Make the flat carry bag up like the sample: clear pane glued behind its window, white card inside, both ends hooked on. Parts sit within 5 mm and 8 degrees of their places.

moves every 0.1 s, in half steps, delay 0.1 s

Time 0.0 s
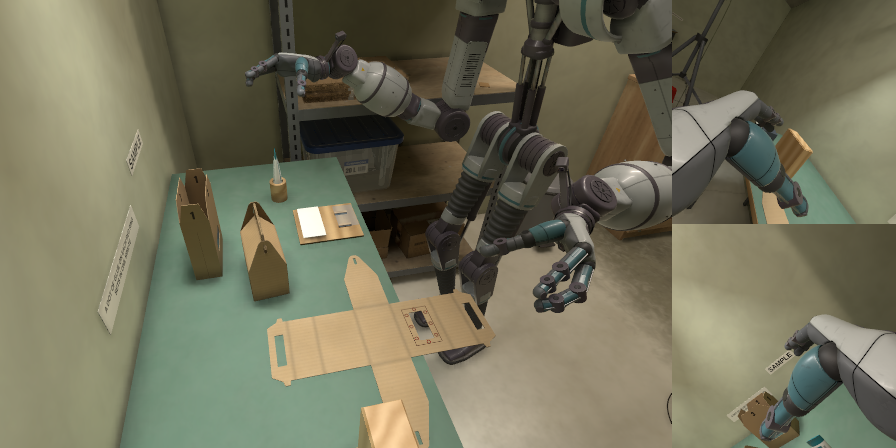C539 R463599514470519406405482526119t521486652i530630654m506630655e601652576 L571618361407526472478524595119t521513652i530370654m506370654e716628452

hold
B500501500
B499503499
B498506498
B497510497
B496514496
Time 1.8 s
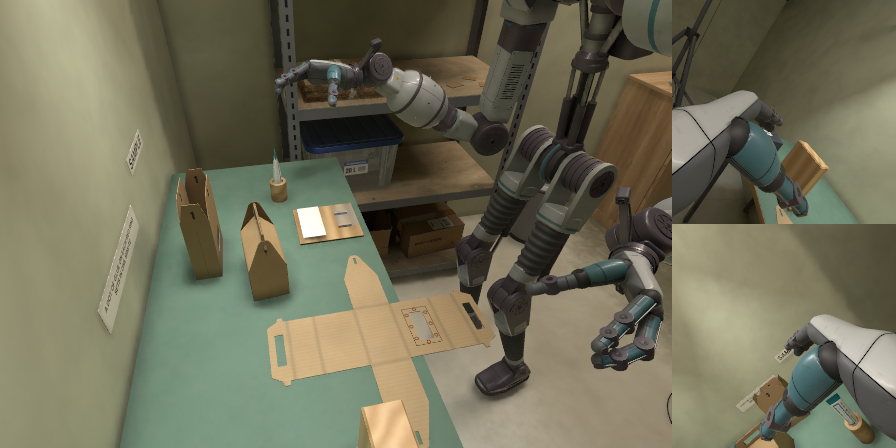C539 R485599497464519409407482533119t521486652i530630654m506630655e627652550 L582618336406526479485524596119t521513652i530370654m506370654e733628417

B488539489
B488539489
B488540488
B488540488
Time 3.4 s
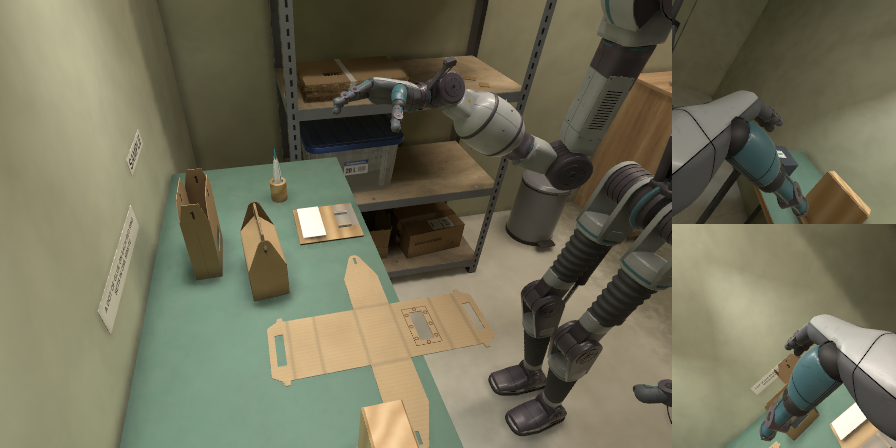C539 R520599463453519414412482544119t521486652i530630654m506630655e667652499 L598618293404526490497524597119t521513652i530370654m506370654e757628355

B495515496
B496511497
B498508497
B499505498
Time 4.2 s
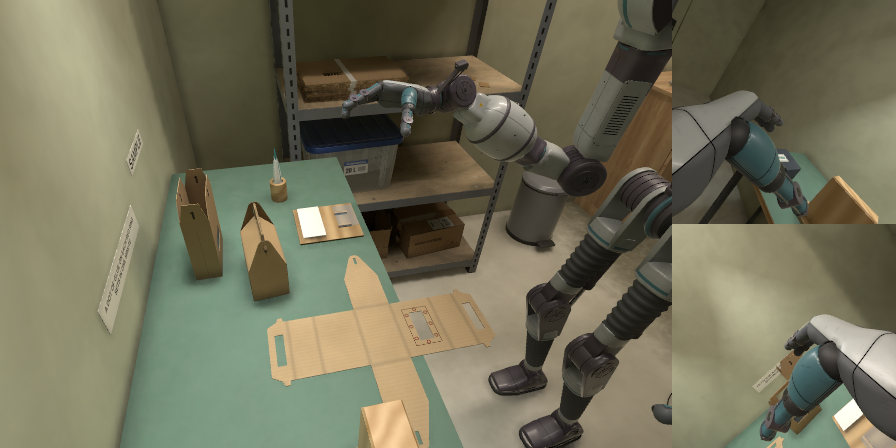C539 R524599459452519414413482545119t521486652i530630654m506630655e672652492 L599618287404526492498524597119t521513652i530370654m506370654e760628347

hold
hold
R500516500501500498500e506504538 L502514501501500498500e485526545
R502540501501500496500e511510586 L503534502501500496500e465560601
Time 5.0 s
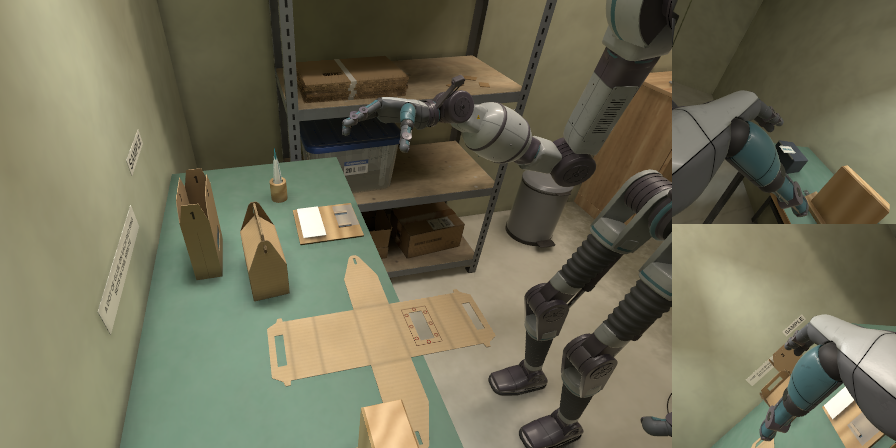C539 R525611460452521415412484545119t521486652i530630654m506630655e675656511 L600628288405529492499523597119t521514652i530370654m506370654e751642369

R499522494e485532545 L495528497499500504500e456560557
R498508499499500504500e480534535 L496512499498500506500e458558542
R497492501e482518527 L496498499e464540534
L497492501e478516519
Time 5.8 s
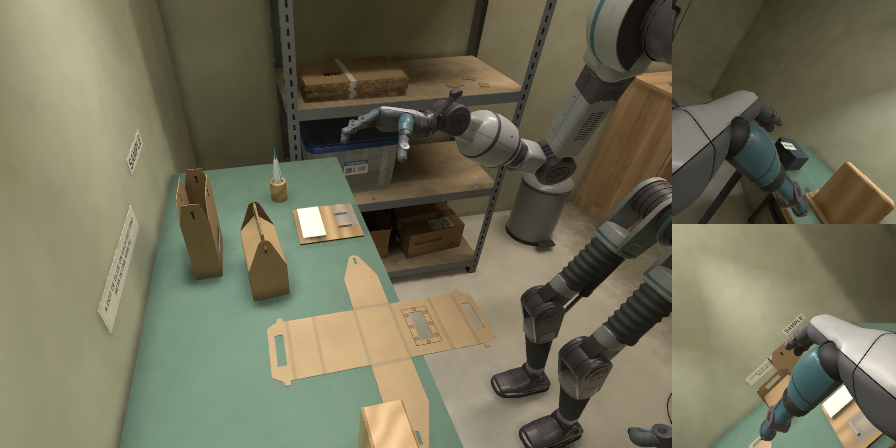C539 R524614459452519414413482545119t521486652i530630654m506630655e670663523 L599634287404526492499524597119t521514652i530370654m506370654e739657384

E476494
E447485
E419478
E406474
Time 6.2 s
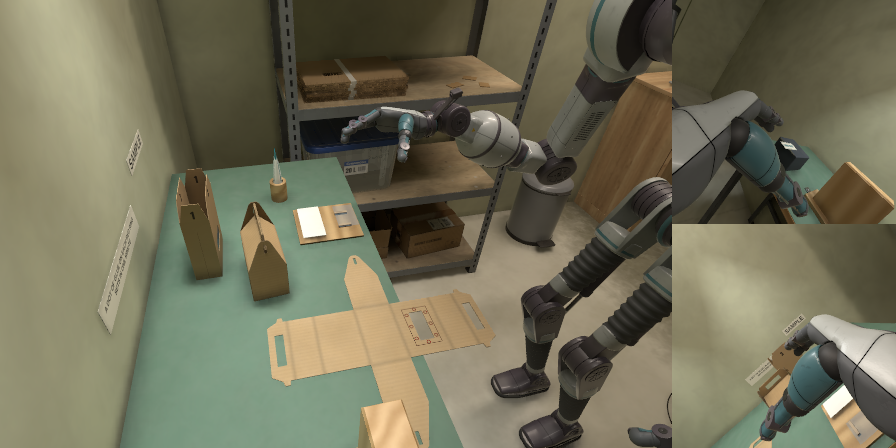C539 R524615459452519414413482545119t521486652i530630654m506630655e671663523 L599634287404526492499524597119t521514652i530370654m506370654e739657384

E416477
E445485
hold
hold
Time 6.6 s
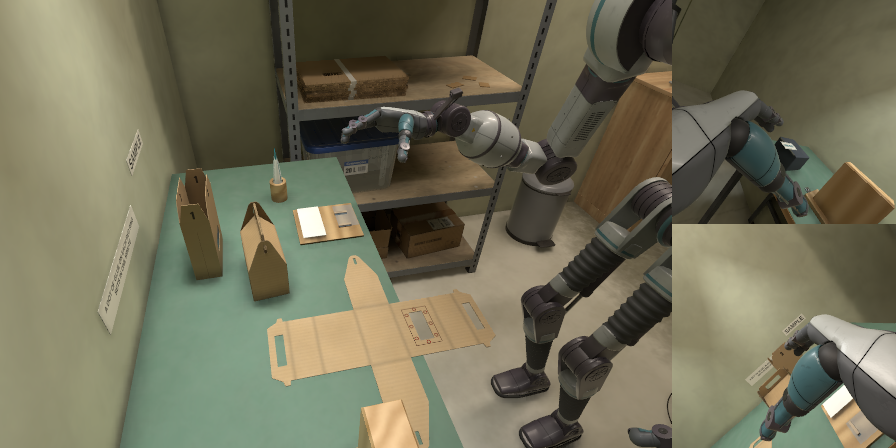C539 R524615459452519414413482545119t521486652i530630654m506630655e671663523 L599634287404526492499524597119t521514652i530370654m506370654e739657384

hold
hold
hold
hold
L486504515496506496500t500499500
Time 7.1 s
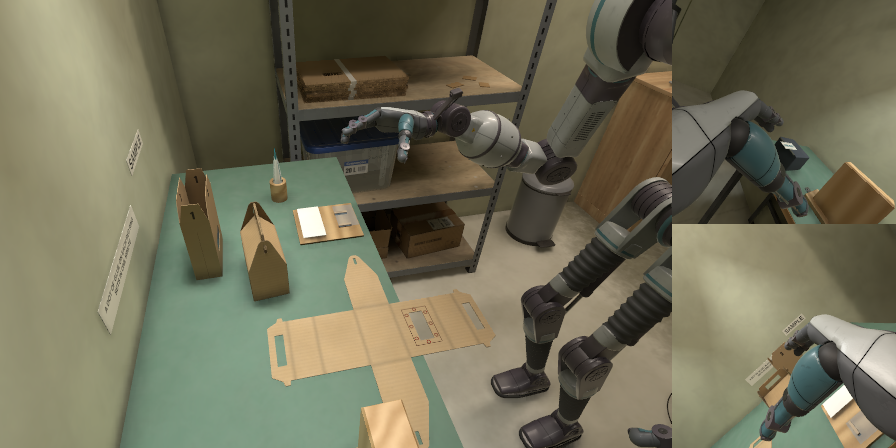C539 R524615459452519414413482545119t521486652i530630654m506630655e671663523 L599634287404526492499524597119t521514652i530370654m506370654e739657384

L471506531493514489500i500501500m500502500
L455508545492522485500t500498501i500502501m500501500
L448510555490526483500t500498501i500501500m500502500e528480410
L443512560490528481500t500497501i500503501m500501500
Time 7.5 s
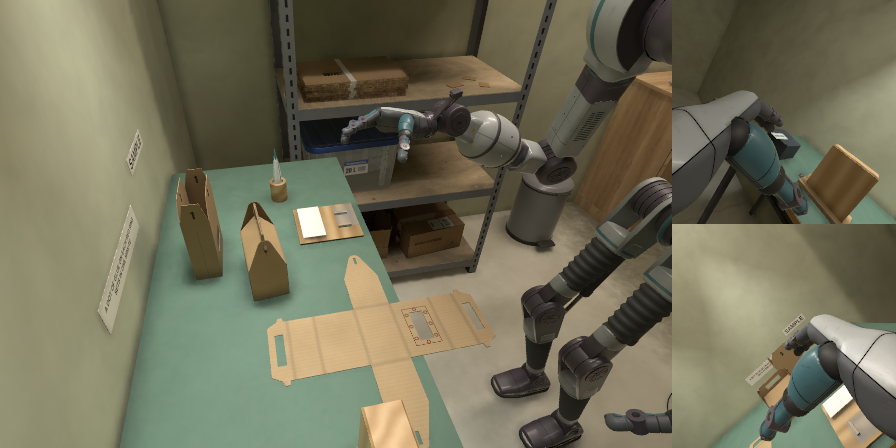C539 R524615459452519414413482545119t521486652i530630654m506630655e671663523 L592635295406534501512529595119t521512652i530372654m506371654e742656376

L443510560490528479500t500497501i500503501m500502500
L441508562490528479500m500501500
L441510562488530479500t500495501i500504501m500502500
L441510562488530481500t500499500i500501500
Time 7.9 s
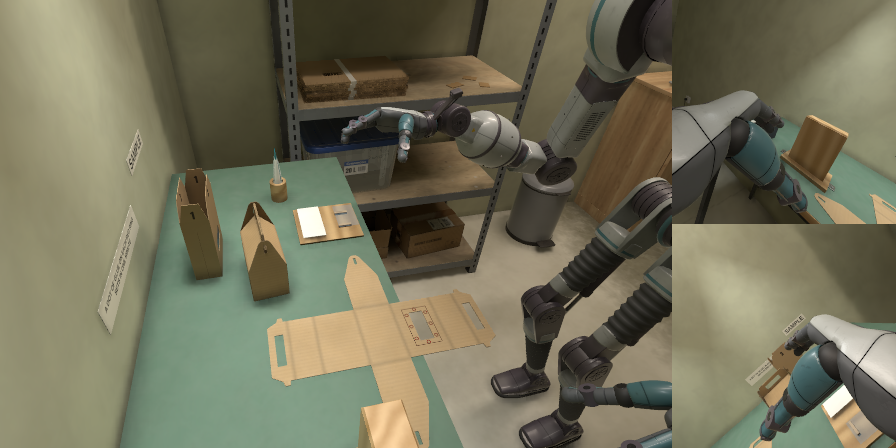C539 R524615459452519415413482545119t521486652i530630654m506630655e671663523 L580638309414548516535532588115t522509653i530375655m506372654e743652356

L441510560490530481500t500497500i500503500m500505500e466470380
L441508562490530479500t500499500i500499500m500502500e453468376
L441510562490528479500t500489502i500506501m500504500e440468381
L439510562490528479500t500499499i500501499e429470390
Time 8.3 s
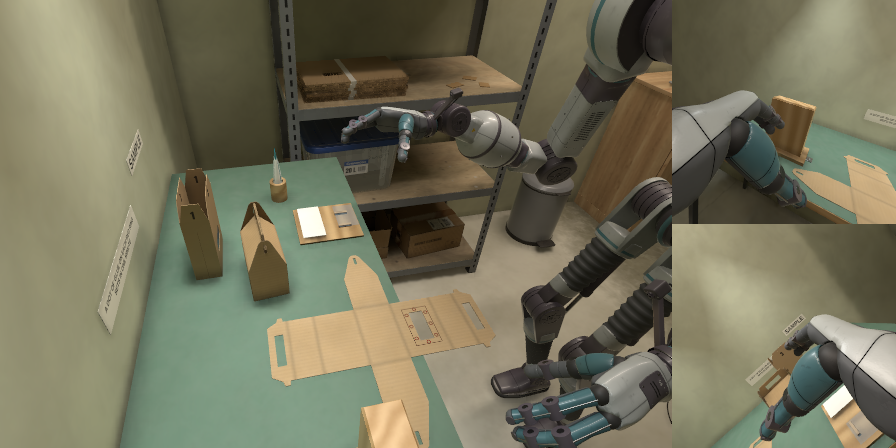C539 R524615459452519415413482545119t521486652i530630654m506630655e671663523 L567641323427562529557532575109t522506654i530376655m506376654e735647333

L439510560488530479500t500499499m500505500
L439508560488530479500i500500499
L439510562490528479500t500496500i500502500m500503500
L439510562490528481500t500486501i500509501m500505500
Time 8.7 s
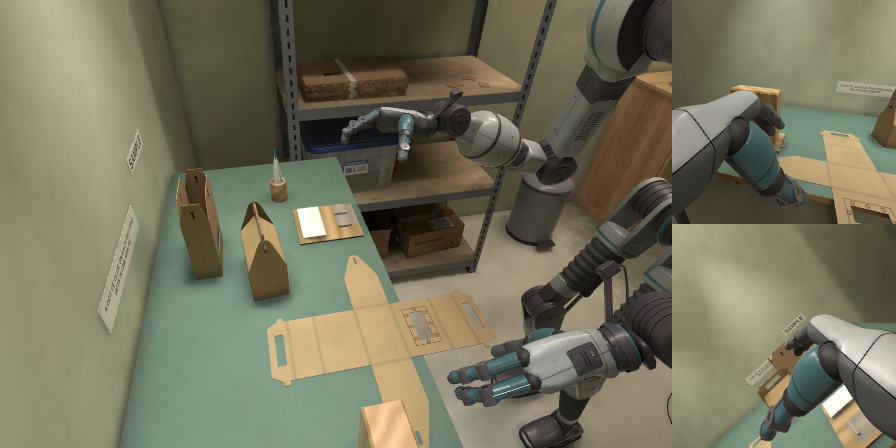C539 R524615459452519415413482545119t521486652i530630654m506630655e671663523 L555644337444574536576528559102t522503653i530380655m506381654e718641311

L439508564490530481500t499497500i500502500m500503500
L437508564490530479500t499500500m500501500
L437508564490528479500t500498500i500502500m500503500
L437512564490528481500t500501500i500500499m500502500
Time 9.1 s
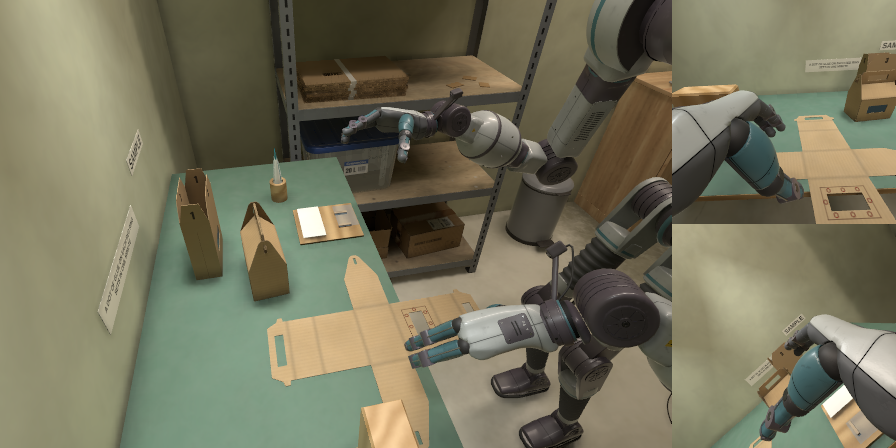C539 R524615459452519415413482545119t521486652i530630654m506630655e671663523 L543647351464584540590520540094t521497654i530383655m506384654e694636299

L437516566490526483500i500503500m500503500
L441524560492522485500t500498500
L448534555495516489500t500501499
L459542544499508494500t500498500i500502500m500501500
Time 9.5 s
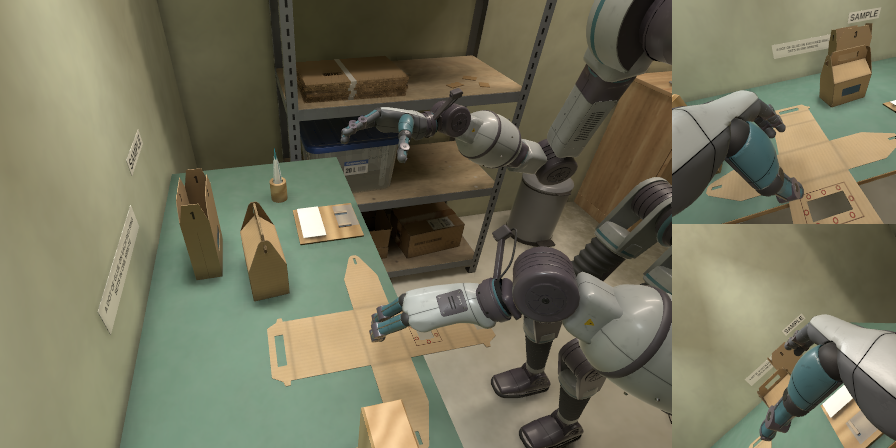C539 R524615459452519415413482545119t521486652i530630654m506630655e671663523 L531652364482591538597510522089t521496654i530386655m506387654e670635299

L468546537t500502500i500501500m499500500
L471548531500500500500m499500500
L473548531i500499500m500499500
L479540524m501500500
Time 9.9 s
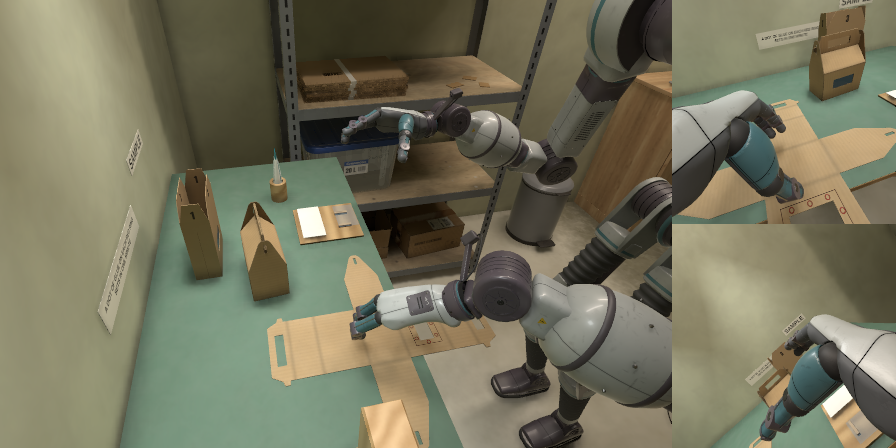C539 R524615459452519415413482545119t521486652i530630654m506630655e671663523 L524662372485591538598508520089t521497654i530387655m505387654e661640307

L486528519
L493514507
L498504504
hold
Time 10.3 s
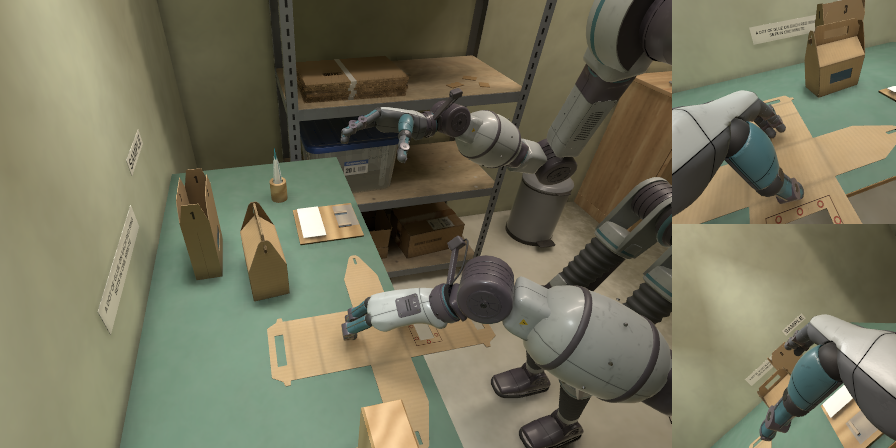C539 R524615459452519414413482545119t521486652i530630654m506630655e671663523 L521667375485591538598508520090t521497654i530387655m506387654e659643312

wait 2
L500504500
L500508500500502500500
L502510500e501498494
L500510500e503498494
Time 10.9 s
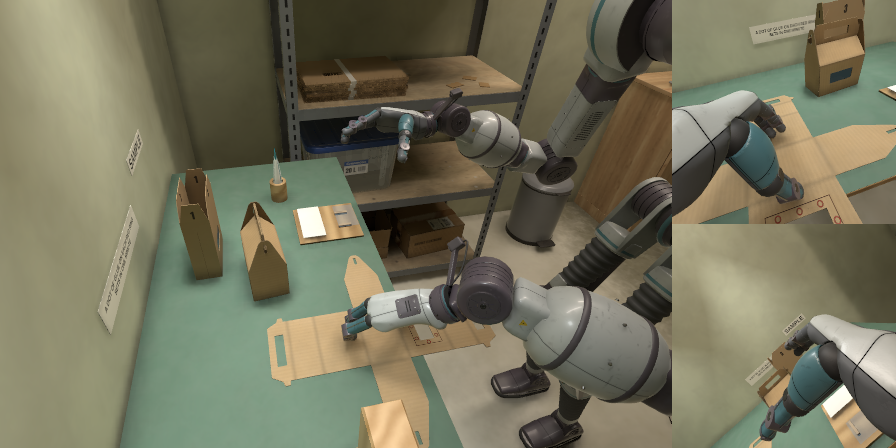C539 R524615459452519414413482545119t521486652i530630654m506630655e671663523 L521668375485591538598508519090t521497654i530387655m506387654e659643312

L500510500
R500500500 L500500500
hold
L500500502
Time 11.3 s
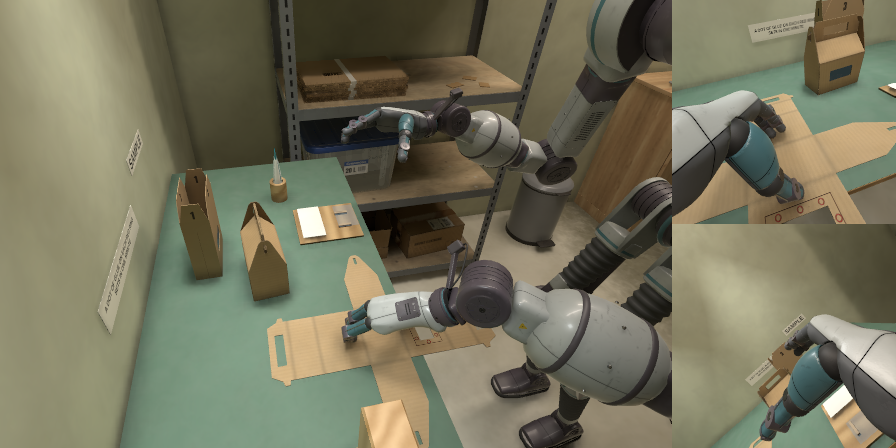C539 R524615459452519414413482545119t521486652i530630654m506630655e671663523 L521669375485591538598508519090t522497654i530387655m506387654e659643311

hold
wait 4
L500502502
L495502506
L491502513t500500499
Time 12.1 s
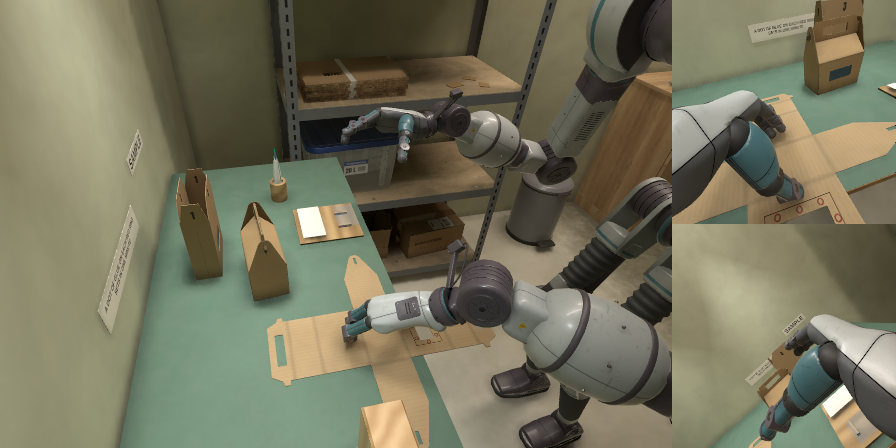C539 R524615459452519414413482545119t521486652i530630654m506630655e671663523 L521669375485591538598508519090t522497654i530387655m506387654e659643311

L486504519
L484502520
L480502520
L478502518500500502500
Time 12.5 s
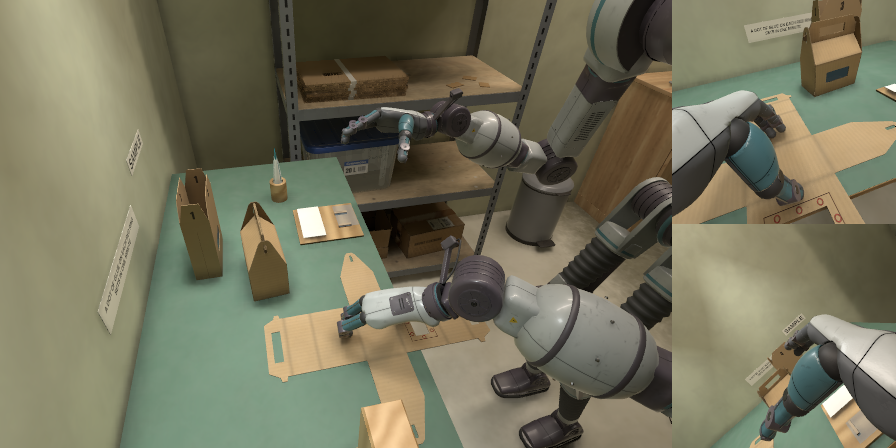C539 R524615459452519415413482545119t521486652i530630654m506630655e671663523 L518670379485591538598508519091t521498653i530387655m506387654e654644315

L476502516
L474502513
L472502513t499499501
L473502511t499499501
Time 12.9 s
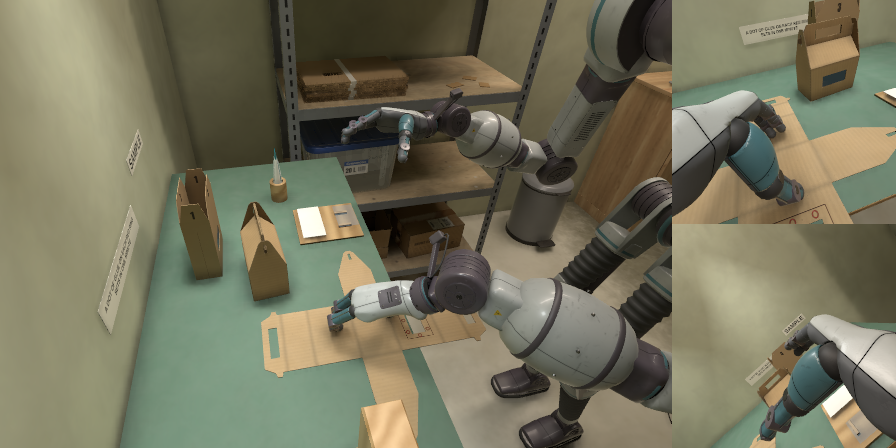C539 R524615459452519415413482545119t521486652i530630654m506630655e671663523 L513670382485591539598508519091t522498653i530387655m506387654e651645318

L473502509t499498501
L471502505t499497501
L470502501t499496501
L470502499t499496500
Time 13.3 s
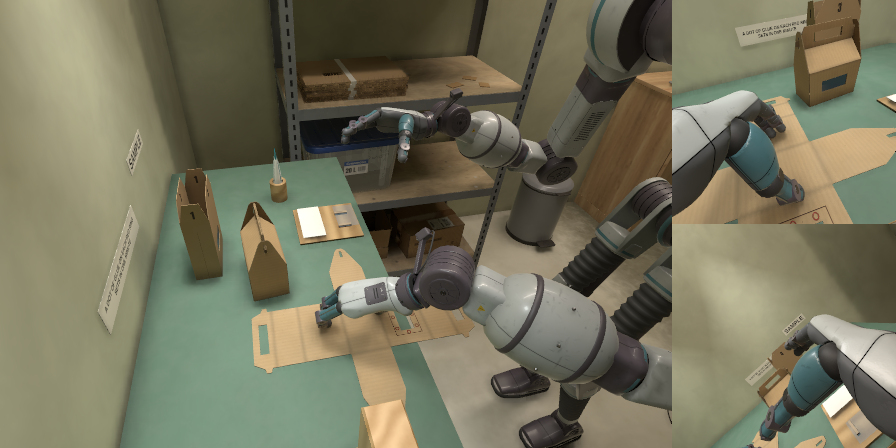C539 R524615459452519415413482545119t521486652i530630654m506630655e671663523 L508670384485591539598508519092t521499653i530387655m506387654e645645321

L478502500
Lt499497500
hold
hold
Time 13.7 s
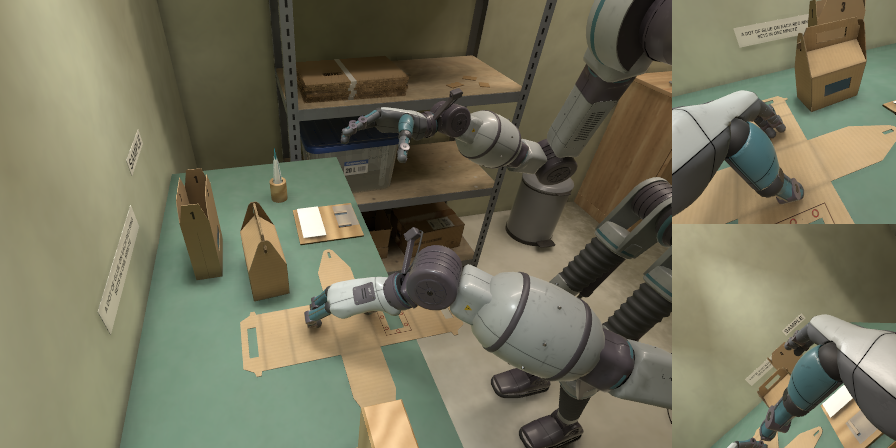C539 R524615459452519415413482545119t521486652i530630654m506630655e671663523 L503670384486591539598508519090t522497653i530387655m506387654e642644323

L498502500t499498500
L494502503
L489502507
L487502509
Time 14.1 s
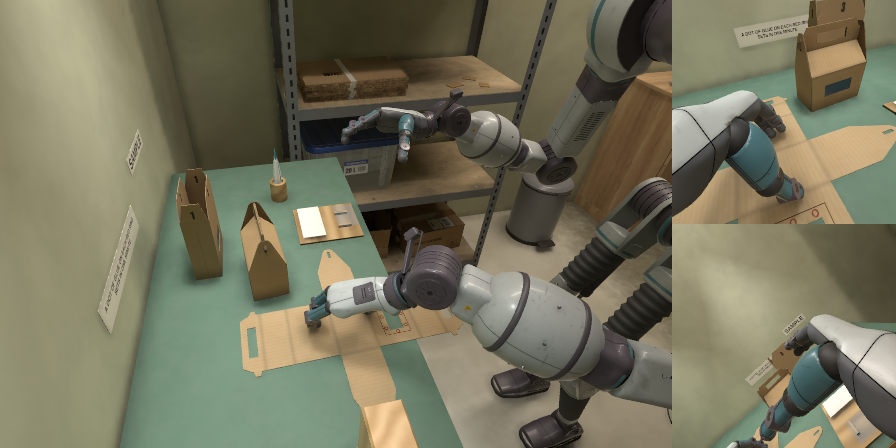C539 R524615459452519414413482545119t521486652i530630654m506630655e671663523 L503669384485591539598508519090t521497653i530387655m506387654e641644323

L487502507
hold
hold
L500502500t499499500
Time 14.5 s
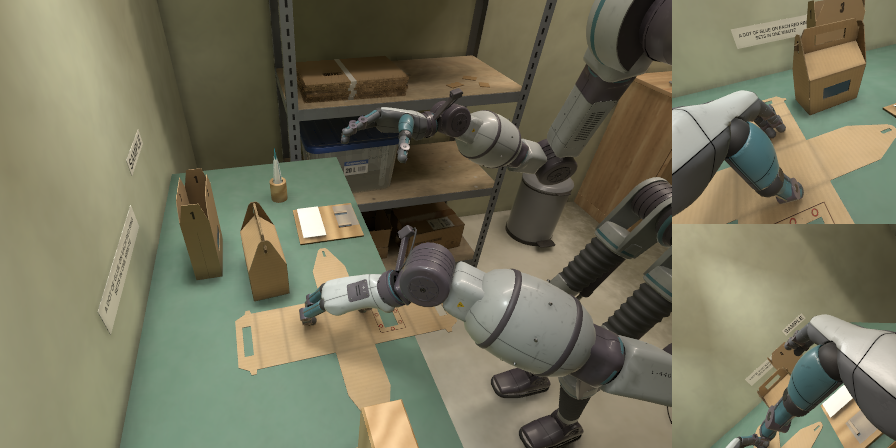C539 R524615459452519414413482545119t521486652i530630654m506630655e671663523 L500669386485591538598508519090t521497653i530387655m506387654e639644324

hold
L500498500
L500486500
L500468500t500500499
L502448496t501501500
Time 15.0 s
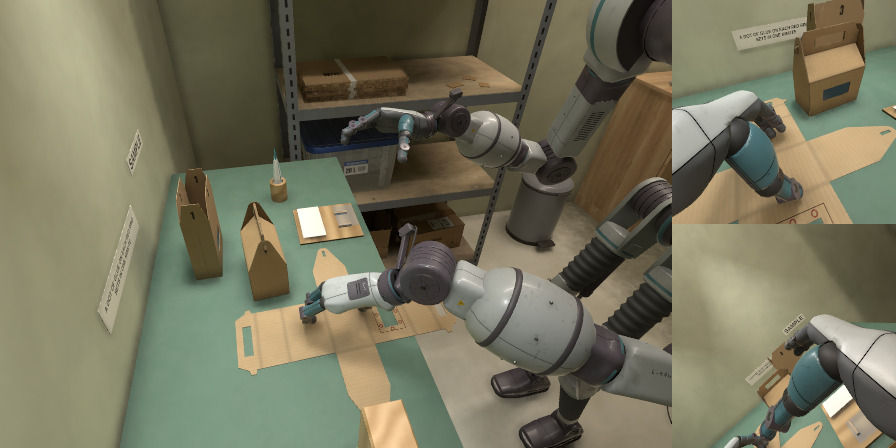C539 R524615459452519414413482545119t521486652i530630654m506630655e671663523 L500667386485591538598508519089t520496653i530387655m506387654e639644324

L507436489
L518432468498500502500
L530436447
L537440434498498502500
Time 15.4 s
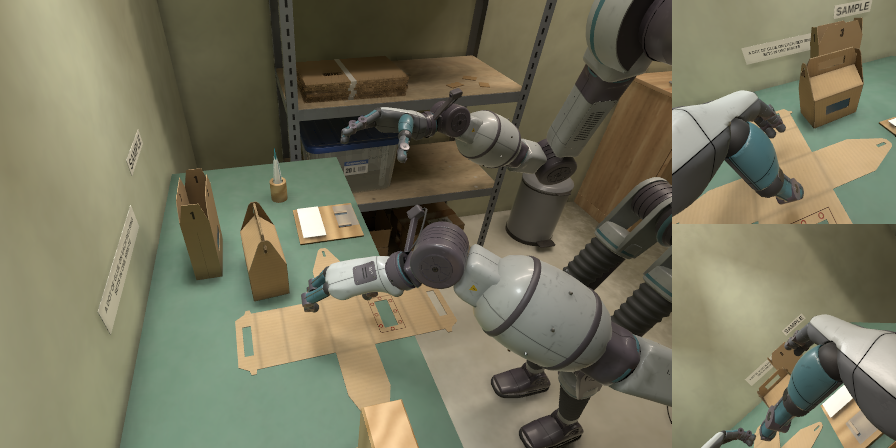C539 R524615459452519414413482545119t521486652i530630654m506630655e671663523 L503654381484591537598510519090t521497653i530387655m506387654e638641320

L542442430498498504500
L542444428498498504500e541470436
L542446428498500502500
L540444428498500502500
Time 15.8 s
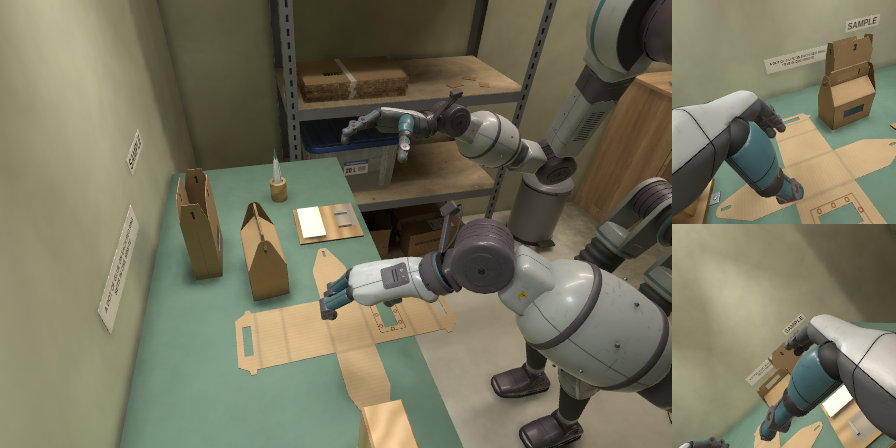C539 R524615459452519414413482545119t521486652i530630654m506630655e671663524 L512642366480592535597513520090t521497653i530387655m506387654e647636308

L540444428498498504500
L542444428
L542444428498500502500
L542444428498500504500
